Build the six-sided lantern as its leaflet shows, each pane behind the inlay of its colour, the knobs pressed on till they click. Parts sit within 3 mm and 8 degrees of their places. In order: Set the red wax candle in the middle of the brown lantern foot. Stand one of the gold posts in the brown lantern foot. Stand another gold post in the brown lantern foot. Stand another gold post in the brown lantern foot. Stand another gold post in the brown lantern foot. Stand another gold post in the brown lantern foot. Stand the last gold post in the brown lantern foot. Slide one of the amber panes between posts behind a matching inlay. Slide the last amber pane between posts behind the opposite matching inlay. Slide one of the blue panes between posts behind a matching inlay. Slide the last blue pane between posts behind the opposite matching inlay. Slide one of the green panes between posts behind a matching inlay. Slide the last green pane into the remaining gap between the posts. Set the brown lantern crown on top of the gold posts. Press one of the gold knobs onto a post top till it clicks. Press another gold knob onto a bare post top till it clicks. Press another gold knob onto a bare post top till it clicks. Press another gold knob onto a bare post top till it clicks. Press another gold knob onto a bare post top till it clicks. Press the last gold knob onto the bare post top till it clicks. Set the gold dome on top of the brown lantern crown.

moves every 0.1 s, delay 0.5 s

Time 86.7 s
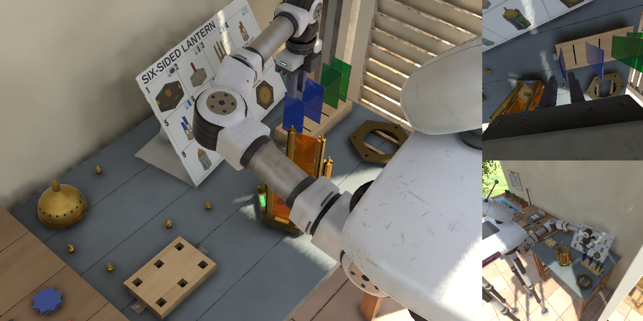C546 R531740533500600499567501575021e490687454

R500529501500499500500
R500531500
R500526500
R500519500
R500510500
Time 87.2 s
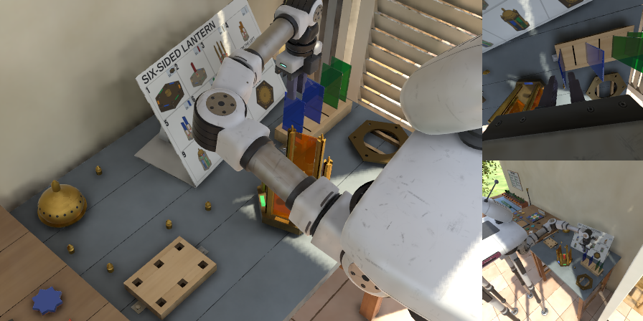C546 R531743533500600499567501575021e489689454

hold
hold
R500499500500500500479
hold
R500500500
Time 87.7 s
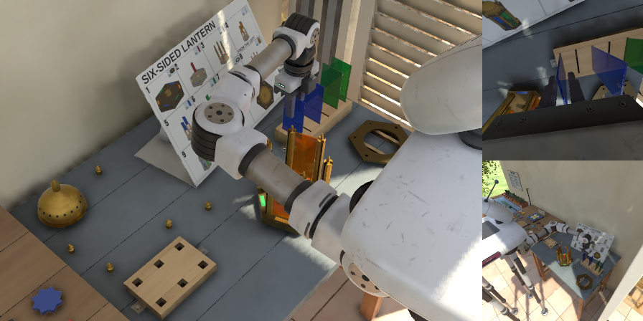C546 R531756533500600499566500575021e489694455

hold
hold
hold
hold
hold
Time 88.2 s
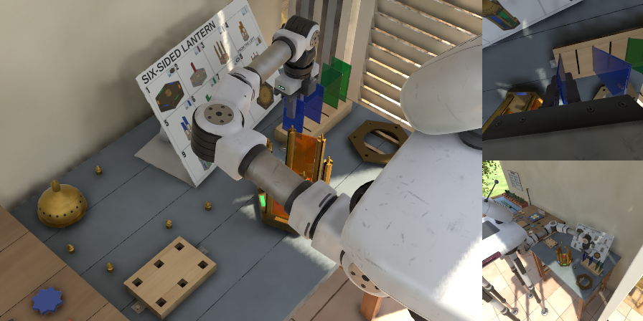C546 R531756533500600499566500575003e489694455

R500488500
R500476500500499500500e501492500
R500469500500496500500
R500469498500492500500
R499469495500487499500
R498471492501483499500
R496473489501482499500
R495475486500482499500
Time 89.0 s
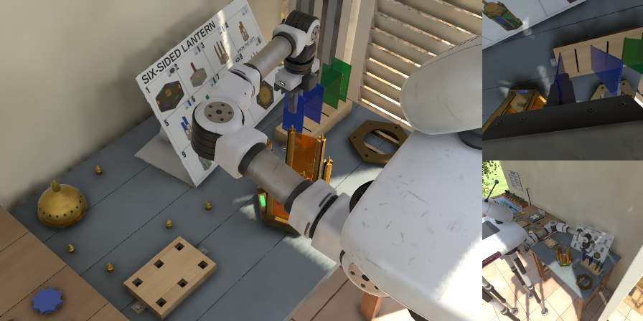C546 R531750533500600499565500576002e489692454

R495476483500482499500
R495477482500482499500
R495478481500482498500
R494479481500482498500
R493479480500482498500
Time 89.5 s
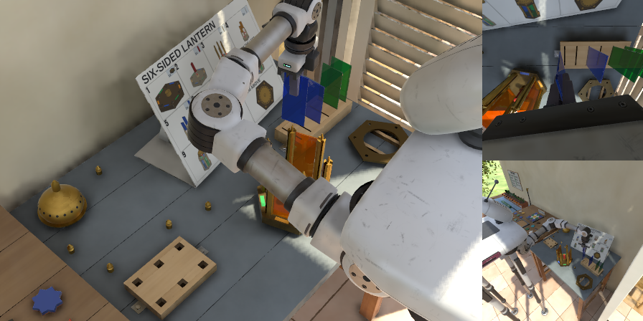C546 R530734529501600501542499591002e487683449

R493480478499482499500
R493481478499482499500
R493482478499482499500
R493483477500482498500
R492484476500482498500e492492475
